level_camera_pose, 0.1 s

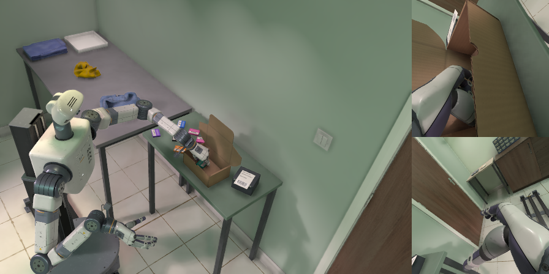R -131 1281 902, 83 28 48, 49 2 -87, 96, tips 15 -12 123, 21 106 124, 4 106 125, -13 107 122, -28 104 102. L 106 1424 1476, 22 91 36, -86 0 52, 38, tips 14 -11 124, 15 -83 125, 6 -45 66, -10 -41 60, -22 -41 54. Base. Camera 2242, 6 64 77, 100 -9 0
R467820475583528548549502413096t500500500i500500500m500500500r500500500l500500500 L527856619522591536414500552038t500500500i500500500m500500500r500500500l500500500 B500500500

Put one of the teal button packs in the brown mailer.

L527847619522591536414500552040i500498500m500500506r500500504l501501502
